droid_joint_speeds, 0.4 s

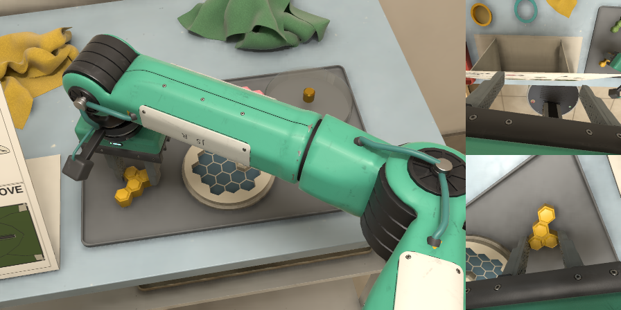R joints 78 21 -84 87 -101 92 -102, 622 -54 29, -1 -1 -100, 23 97 -1, 42. L joints 113 38 -91 86 108 -105 50, 619 219 332, 0 0 -100, 0 -100 0, 110. Torso joints 555. Camera 202 -207 701, 55 2 -83, -1 -100 -3

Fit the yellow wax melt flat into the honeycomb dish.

[0.09, 0.03, 0.07, 0.05, 0.09, 0.11, 0.15, 0.70, 0.00, 0.00, 0.00, 0.00, 0.00, 0.00, 0.00, 0.00, 0.000]
